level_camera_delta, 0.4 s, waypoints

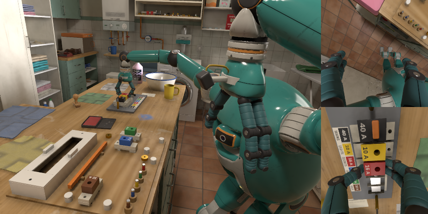R -202 423 1266, -1 100 0, -98 -1 19, 39, tips 0 -28 144, 12 28 146, -12 28 146. L 138 193 346, 0 100 0, -30 0 95, 126, tips 0 75 145, 12 -74 147, -12 -74 147. Base. Camera 485, 2 36 93, 100 -5 0

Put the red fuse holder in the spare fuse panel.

R499497500500499498505t500497500i500503500m500503500 L499500501500500500500 B500500500
